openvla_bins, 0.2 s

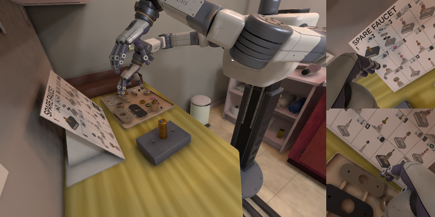R -164 -95 796, 7 85 52, -82 35 -46, 96, tips 15 -12 123, 23 106 124, 6 106 125, -10 40 67, -21 39 60. L -107 -151 519, 6 84 54, 86 -32 40, 96, tips 15 12 123, 21 -106 124, 4 -106 125, -13 -107 122, -28 -104 102. Base. Camera 1314, -6 -84 -54

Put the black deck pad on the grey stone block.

132 138 126 130 124 127 255 128 128 128 128 128 128 128 128 128 128 128 128 128 128 128 128 128 128 128 128 128 255 128 128 128 128 128 128 128 128 128 128 128 128 128 128 128 128 128 128
